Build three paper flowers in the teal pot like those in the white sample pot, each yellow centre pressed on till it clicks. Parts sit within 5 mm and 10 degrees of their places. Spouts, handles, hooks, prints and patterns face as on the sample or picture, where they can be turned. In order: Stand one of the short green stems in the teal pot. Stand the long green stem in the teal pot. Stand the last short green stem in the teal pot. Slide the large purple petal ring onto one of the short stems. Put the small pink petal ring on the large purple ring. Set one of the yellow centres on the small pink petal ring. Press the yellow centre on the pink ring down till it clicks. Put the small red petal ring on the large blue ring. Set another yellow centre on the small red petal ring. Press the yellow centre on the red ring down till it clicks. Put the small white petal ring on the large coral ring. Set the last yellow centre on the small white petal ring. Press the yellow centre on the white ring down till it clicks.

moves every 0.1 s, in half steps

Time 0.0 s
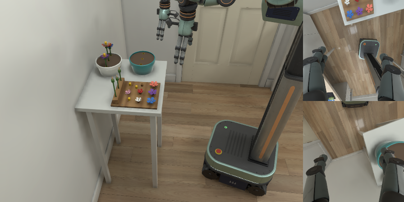C543 R515690596500600500460500409126t500425646i512574647m488574647e594634583 L531648478500600500540500592126t500575645i512426647m488426647e569552419

R503498501 L504498500
hold
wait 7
Rt500501500i500499500m500499500
R506496501t500509500i500491500m500491500
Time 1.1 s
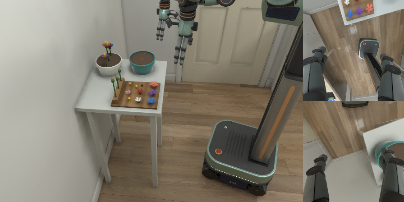C543 R515690596500600500460500409126t500425646i512573647m488573647e594634583 L531648478500600500540500592126t500575645i512426647m488426647e569552419

Rt500512500i500488500m500488500
Rt500511500i500489500m500489500
Rt500508499i500490499m500490499
Rt500507500i500489500m500489500
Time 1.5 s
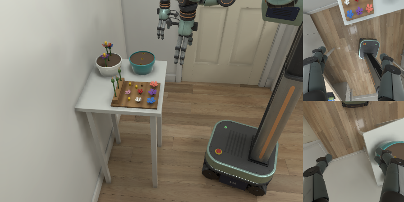C543 R515690596500600500460500409104t500438646i512560647m488560647e594634583 L531648478500600500540500592126t500575645i512426647m488426647e569552419

Rt500506500i500489500m500489500
Rt500506500i500488500m500488500
Rt500507499i500489496m500489496
R504496500t500508500i500489492m500489492
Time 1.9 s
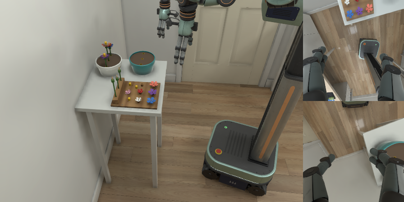C543 R515690596500600500460500409082t500446646i512545646m488545646e594634583 L531648478500600500540500592126t500575645i512426647m488426647e569552419

Rt500508500i500487485m500487485
R506498499t500509497i500488487m500488487
R506498499t500509494i500489492m500489492
Rt500509490i500490497m500490497
